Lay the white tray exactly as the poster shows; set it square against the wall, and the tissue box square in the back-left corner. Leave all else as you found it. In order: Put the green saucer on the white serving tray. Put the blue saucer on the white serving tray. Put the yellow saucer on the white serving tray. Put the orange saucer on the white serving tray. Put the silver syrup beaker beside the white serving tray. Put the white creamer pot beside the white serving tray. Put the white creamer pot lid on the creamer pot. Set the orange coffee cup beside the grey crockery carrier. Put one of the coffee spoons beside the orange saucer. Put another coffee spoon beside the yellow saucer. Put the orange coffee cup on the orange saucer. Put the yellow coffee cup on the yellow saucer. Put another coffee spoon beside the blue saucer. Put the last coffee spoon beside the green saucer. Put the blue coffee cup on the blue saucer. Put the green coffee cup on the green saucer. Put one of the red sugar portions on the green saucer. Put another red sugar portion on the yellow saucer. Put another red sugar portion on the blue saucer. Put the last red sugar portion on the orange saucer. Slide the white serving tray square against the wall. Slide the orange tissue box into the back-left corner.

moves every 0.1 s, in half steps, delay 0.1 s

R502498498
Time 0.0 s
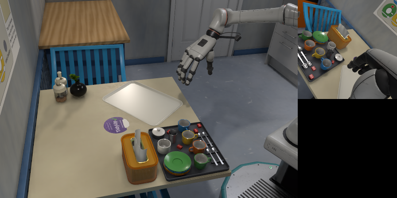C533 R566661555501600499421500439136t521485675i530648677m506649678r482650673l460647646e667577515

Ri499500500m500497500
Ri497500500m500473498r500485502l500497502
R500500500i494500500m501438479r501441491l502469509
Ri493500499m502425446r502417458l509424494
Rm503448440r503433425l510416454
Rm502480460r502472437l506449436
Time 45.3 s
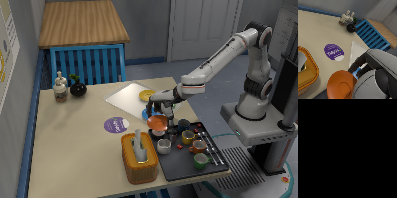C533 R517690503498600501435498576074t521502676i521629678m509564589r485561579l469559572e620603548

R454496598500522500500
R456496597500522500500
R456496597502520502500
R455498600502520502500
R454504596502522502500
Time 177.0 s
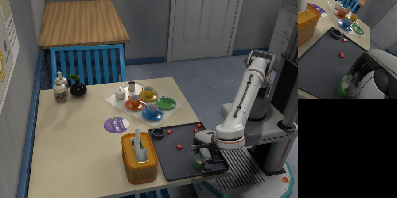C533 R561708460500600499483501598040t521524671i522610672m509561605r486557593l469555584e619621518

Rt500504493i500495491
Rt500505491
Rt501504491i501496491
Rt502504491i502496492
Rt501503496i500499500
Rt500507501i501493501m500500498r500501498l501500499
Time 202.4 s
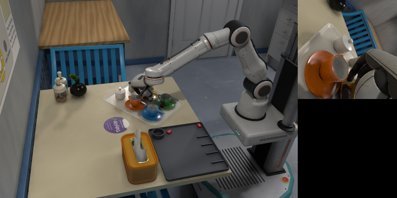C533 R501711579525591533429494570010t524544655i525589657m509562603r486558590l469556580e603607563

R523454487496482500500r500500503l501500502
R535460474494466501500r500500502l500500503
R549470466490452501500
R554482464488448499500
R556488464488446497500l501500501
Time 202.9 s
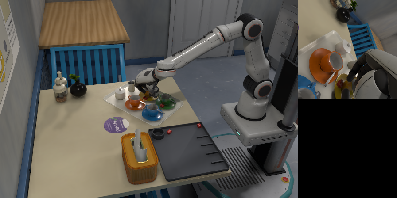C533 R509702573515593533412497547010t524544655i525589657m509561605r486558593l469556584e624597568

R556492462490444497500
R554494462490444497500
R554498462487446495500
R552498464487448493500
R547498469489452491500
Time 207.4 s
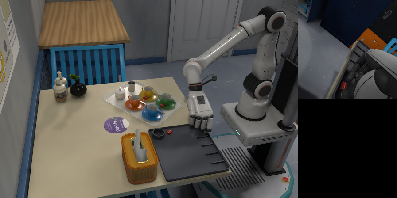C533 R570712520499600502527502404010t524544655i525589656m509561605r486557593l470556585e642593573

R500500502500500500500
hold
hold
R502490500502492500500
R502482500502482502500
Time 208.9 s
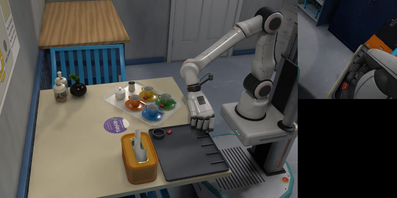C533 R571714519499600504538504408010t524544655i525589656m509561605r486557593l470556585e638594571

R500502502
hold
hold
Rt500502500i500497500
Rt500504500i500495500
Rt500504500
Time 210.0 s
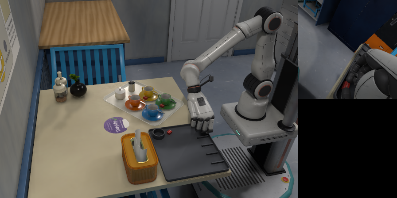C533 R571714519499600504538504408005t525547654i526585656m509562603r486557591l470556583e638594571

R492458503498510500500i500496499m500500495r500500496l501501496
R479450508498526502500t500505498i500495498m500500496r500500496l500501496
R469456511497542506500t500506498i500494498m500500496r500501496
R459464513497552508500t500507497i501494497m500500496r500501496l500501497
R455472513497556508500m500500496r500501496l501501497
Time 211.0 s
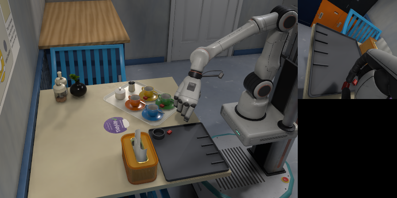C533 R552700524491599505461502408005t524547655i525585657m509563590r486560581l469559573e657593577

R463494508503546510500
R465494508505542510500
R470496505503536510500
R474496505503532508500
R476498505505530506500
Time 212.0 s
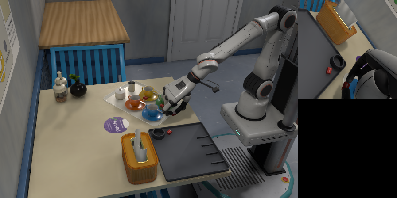C533 R535698528490598519410499456006t524547655i525585657m509564589r486560580l469559572e654593577

R462500506509544505500
R454498507509550505500
R449498510511556505500
R447500510510558503500
R447502510512558503500
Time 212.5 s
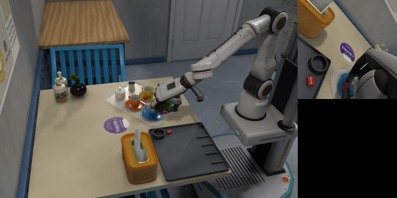C533 R523698531499596528400498502006t524547655i525585657m509564589r486560580l469559572e638594568

R447502512512560503500
R447502512512560501500
R447502512512558499500
R449506512512556497500
R455514511510550495500
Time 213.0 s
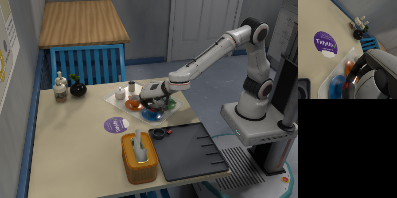C533 R510698534517593532416496554006t524547655i525585657m509564589r486560580l469559572e613604552

R467526510508538495500
R481534508506524497500
R492538503504512500500
R498534500
R500518500
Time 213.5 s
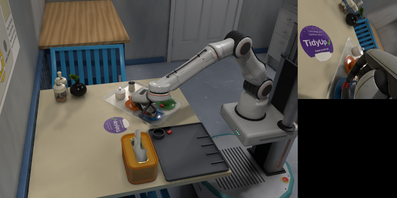C533 R505707535526591532429495570006t524547655i525585657m509564589r486560580l469559572e600614546

hold
R500498502
R502498502
R504502504
R507510507500496500500
R507516511500494500500
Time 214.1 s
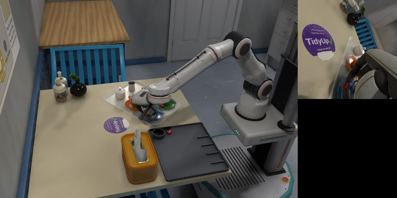C533 R505708536525591532428495570006t524547655i525585657m509564589r486560580l469559572e601614546

R507516511500496502500
R507510507500498502500
hold
hold
hold
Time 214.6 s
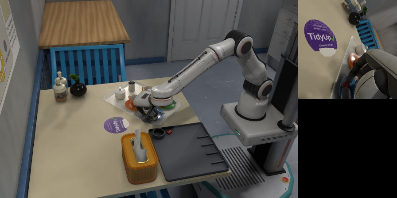C533 R506711537524591533426495567006t524547655i525585657m509564589r486560580l469559572e602612547

Rt501504498i501496498
Rt500501500i500499500
Rt500499500i500501500
R500500502t500498500i500502500
Rt500497500i500503500
Ri499504500m500499505r500499502l501498503
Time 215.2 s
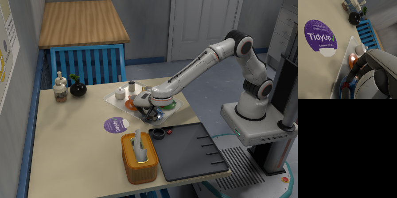C533 R506711537524591533426495567008t524546655i525586657m509564589r486560580l469559572e601613547

Rm500499508r500499505l500498505
Rm500500508r500496507l501496506
R504490500m500500508r500498508l501498507
R510474495498498502500m500499507r500499506l501500505
R522462483495498507500m500498505r500501505l500501504
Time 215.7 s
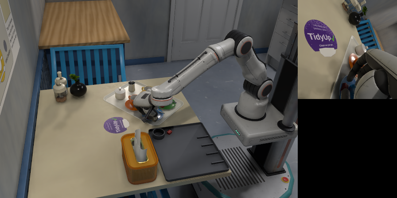C533 R507710537523591533426495567011t524544655i525590657m509563601r486557589l470555580e603611547

R546464465488496515500m500500503r500500503l500500503
R567474446485494524500m500500502r500500503
R580484437481494528500l501500501
R581496435479494526500
R582506437479492526500
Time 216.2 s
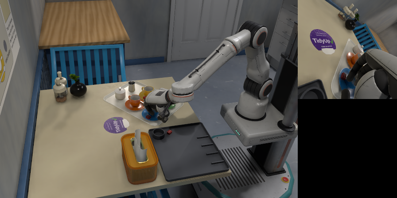C533 R521704524504598522425488565010t524544655i525590657m509561605r486557594l470556584e623600552

R571516446482494522500
R548522463487496513500
R524522481492498505500
R508512495496498500500
hold
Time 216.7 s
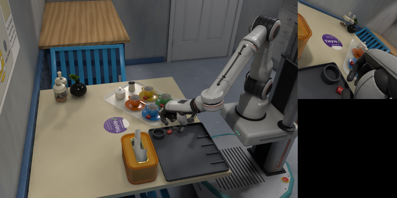C533 R533709512488599510424484563010t524544655i525590657m509561605r486557594l470556584e630598555

hold
hold
hold
R500516500500502500500
R502530500
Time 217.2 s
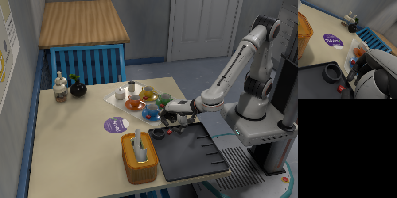C533 R533709512488599510424485563010t524544655i525590657m509561605r486557594l470556584e630598554

R502530500
R502518500
R506508499
R510502495
R515498490496500496500
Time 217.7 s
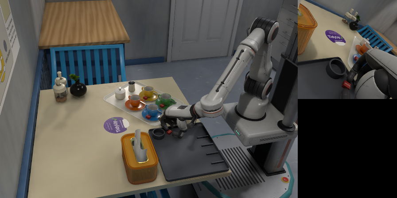C533 R534715511488599510424485563010t524544655i525590657m509561605r486557594l470556584e628599552

R519498488493500493500
R521496486493500491500
R519498486493500493500
R513498493495500494500
hold
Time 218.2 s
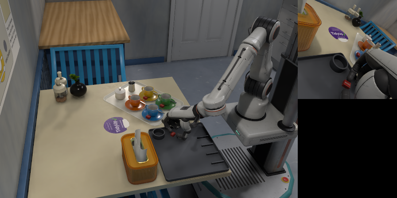C533 R539715507494600505424492564010t524544655i525590657m509561605r486557594l470556584e630598553

hold
hold
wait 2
R498498504
hold
hold
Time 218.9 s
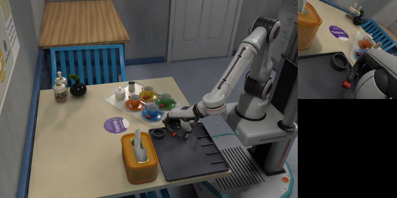C533 R539715508495600505423493564010t524544655i525590657m509561605r486557594l470556584e630598553

hold
R502488502500498500500
R502478502500492500500
R500478502500478500500
R500488504500462498500
R500492504498452498500
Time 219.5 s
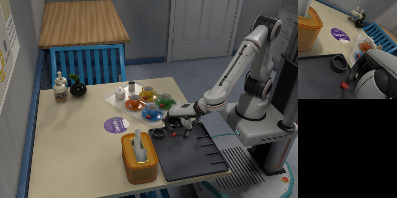C533 R539711507495600504416493554010t524544655i525590657m509561605r486557594l470556584e634596558

R500492504498446498500
R500492504498444498500
R500492504498444498500
R500492504498444500500
R498492502500444498500
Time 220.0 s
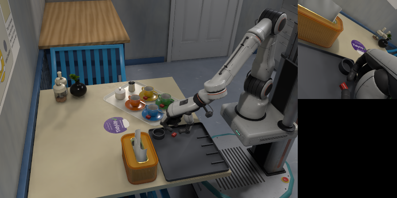C533 R539710508496600501400496507010t524544655i525590657m509561605r486557594l470556584e643593569

R498494502500452498500
R496494502498462500500
R498494504498468500500
R498496504500470498500
R498498502500474498500
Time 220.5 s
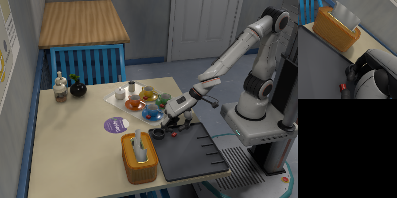C533 R539709508498600500405498468010t524544655i525590657m509561605r486557594l470556584e645593572

R496498502498476498500
R496498502500474500500
R498498502500474500500
R498498502500474498500
R498498502500474498500
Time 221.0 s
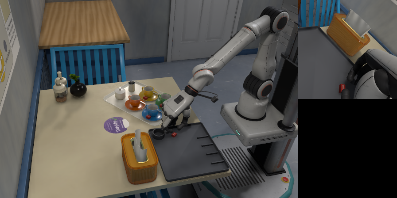C533 R538709508499600500416499446010t524544655i525590657m509561605r486557594l470556584e643593572

R498498500500472498500
R498500500500472498500
R496498500500474500500
R498498502500478500500
R500498502
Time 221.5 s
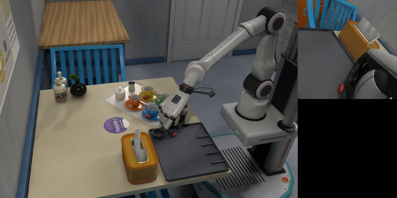C533 R537709508500600500430500428010t524544655i525590657m509561605r486557594l470556584e640594571

hold
hold
R500516502
R500530502498498498500
R500530502
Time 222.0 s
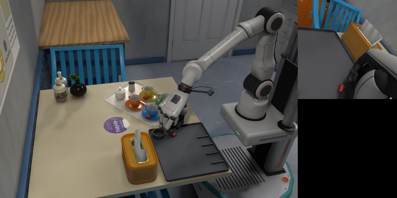C533 R537711508500600500434500425010t524544655i525590657m509561605r486557594l470556584e637594570

R500518502
R502508502
hold
hold
hold
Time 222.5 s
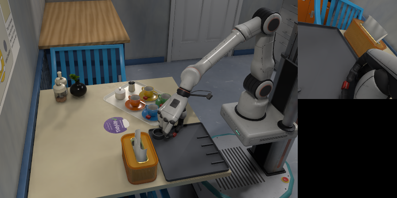C533 R537715508501600499435500424010t524544655i525590657m509561605r486557594l470556584e635594569

Rt500503500i501497500
Rt500505500i501495500
Ri501495500
Rt500503500i500495500
Rt500499499i500499499
Rt500501498i500497498m500500498r500500498l500500499
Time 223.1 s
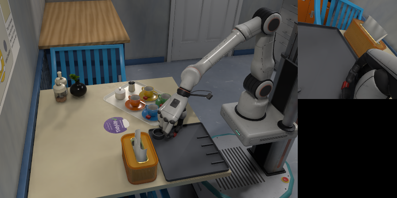C533 R537714508500600499435500424004t524548655i525585657m509561605r486557594l470556584e635594569

R500498502t500502498m500500496r500500496l500500496
R498480502500502502500t500504499i500496499m500500495r500500496
R495458507502506502500t501505498m500500495r500500496l501501496
R482442518504518504500t501506498i501495498m500500495r500500496l501501497
R467444532505530506500t501507497i501494497m500500496r500501496l501501497
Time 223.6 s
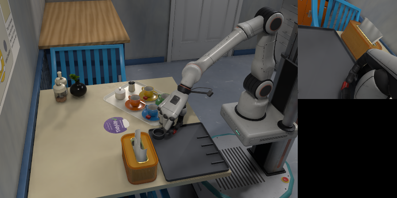C533 R535707510499600501430500429004t525547655i525585657m509562598r486557588l470557579e640594571

R460456537505536508500i501493497m500500496r500501496l500501497
R460472535507536507500m500500496r500501496l500501497
R459480533509536507500m500500496r500501496l500501497
R458484535509536507500m500501496r499501496l500501497
R458490535511536507500
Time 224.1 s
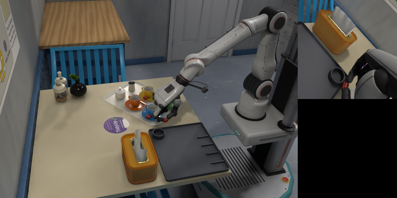C533 R524700520495600507410499456004t525547655i525584657m509562591r486558582l469558574e642593572

R458492535511536505500m500502498r499502498l500501498
R452494539513542505500
R443494547515548506500
R433496552517554506500
R431498554517556504500
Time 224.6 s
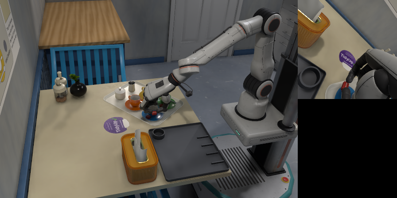C533 R510698531497598519400498495005t525547655i525584657m509564589r485560580l469559572e632595567

R430502556518558502500
R430504556518558502500
R431508554518556500500
R432510556518556496500
R433518554515554494500
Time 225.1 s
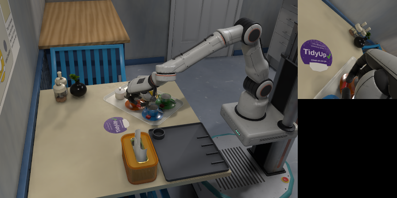C533 R493699545510595530409496542005t525547655i525584657m509564589r485560580l469559572e612603558

R439526549513548494500
R454532539511538495500
R473536525508522497500
R489530511506510499500
R499514506
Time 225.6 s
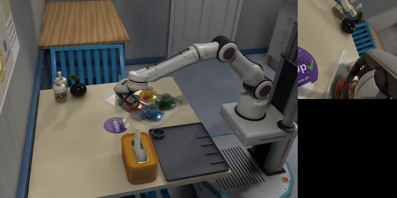C533 R482707555525591532429495570005t525547655i525584657m509564589r485560580l469559572e587623551

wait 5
R502498500
hold
R502498500
hold
hold
R505510506498500500500
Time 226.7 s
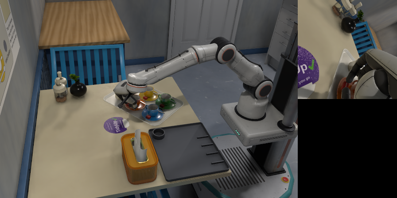C533 R482707555525591533429494570005t525547655i525584657m509564589r485560580l469559572e587623551

R507520511t500506498r500501499
R507520513
R505512508
R504506504
hold
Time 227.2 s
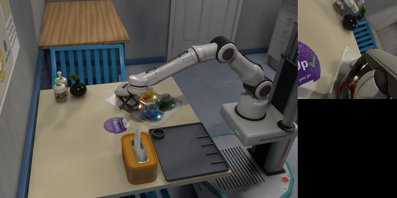C533 R483711557525591532429495570006t524547655i525584657m509564589r486561579l469559572e587623552

hold
hold
hold
Rt501503499i501497498
Rt501500500i500499500
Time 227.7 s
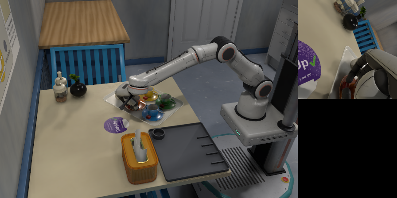C533 R483711557525591532429495570005t524547655i525584657m509564589r486561579l469559572e588622552

Rt500499500i500501500
Rt500498500i500502500
Rt500497500i500503500
Rt500498500i499503500m500499505r500499502l500499502
Rm500498510r500497509l501497508
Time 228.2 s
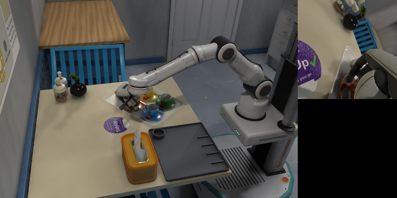C533 R483712557525591532429495570009t524545655i525587657m509564589r486561579l469559572e587623552

Rt501501500m500497511r500499507l501498505
R500488502m500500508r500499504l502497505
R500472502m500501506r500500503l501498504
R500464498m500500503l501498504
R495472492500500498500m499500503r500500503
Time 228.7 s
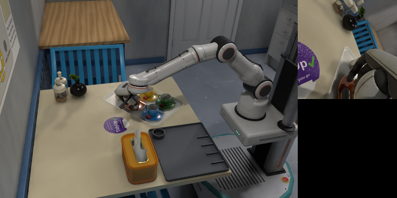C533 R483708557524591532429494570008t525545655i525588657m509562604r486558589l470555581e588622552

R495484490r500500503l500500502
Rr500500503
Rl500501502
Rr500499502
hold
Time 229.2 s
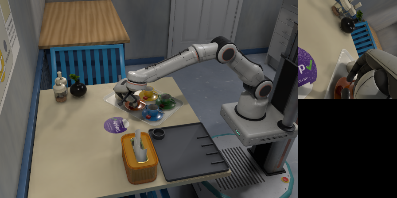C533 R482705556525591532429495570008t525545655i525589657m509562605r486558593l469555584e587623551

R505486506498500502500t499494499i499505499
R513462513t499488501i499510499
R531448527494498505500t498485505i498514505
R553454546491496507500t495485514i497516516
R571462563487494509500t498486518i498516520
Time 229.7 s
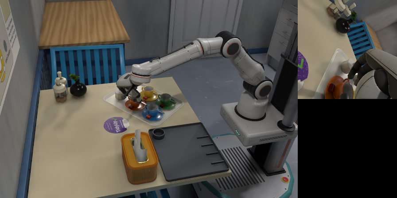C533 R488697561522593529428495569033t522529662i522605665m508562606r486557594l469555584e597613557

R582474569485494510500t502484514i500512512
R587484573485496510500t502484507i500515505
R587492575485496510500t501485502i500517501
R587496575485494510500t502484501i500518501
R587500575485494510500t503481500i500512500
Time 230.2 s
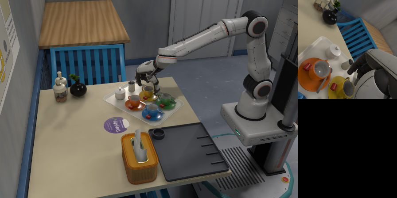C533 R508693578512598517425497566068t523506677i521630678m508562606r486557594l469555584e621598568

R587506575485496510500t498483499i500512499
R587514575485496510500t497488499i500511498
R580526570487496507500
R571540563489496507500
R556548550490496505500
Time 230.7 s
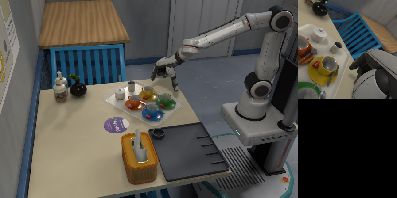C533 R531699597501600502421499561099t522485675i521648676m508562606r486557594l469555584e655593575

R533548529
R513536513500500500500
R504518502
R500504500
hold
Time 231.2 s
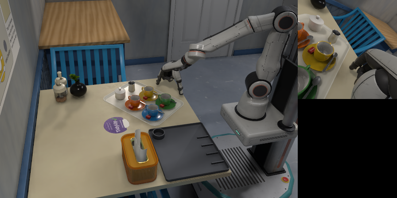C533 R536707601500600500421500561099t522485675i521648676m508562606r486557594l469555584e656593574

hold
hold
hold
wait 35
R499514492
R498528484
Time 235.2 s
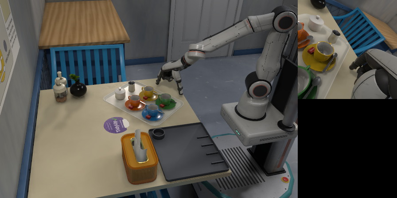C533 R535708601500600500421500561099t522485675i521648676m508562606r486557594l469555584e655593574

R493526477
R489514473
R487506473498502502500
R485502475496506502500
R481498470496510502500t501499500
